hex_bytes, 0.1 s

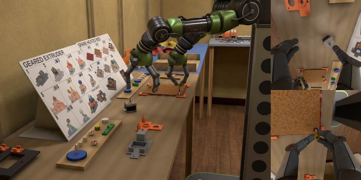R 196 377 1400, 6 100 -1, 98 -6 -19, 5, tips 0 -11 145, 12 11 146, -12 10 146. L 17 326 1164, 0 100 0, -92 0 39, 94, tips 0 56 146, 12 -54 147, -12 -55 147. Base. Camera 444, -1 28 96, 100 2 0

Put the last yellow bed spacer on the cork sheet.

801803829800800800FFF80080080080080080080080080080080080080080080040E800800800800800800800800800800800800
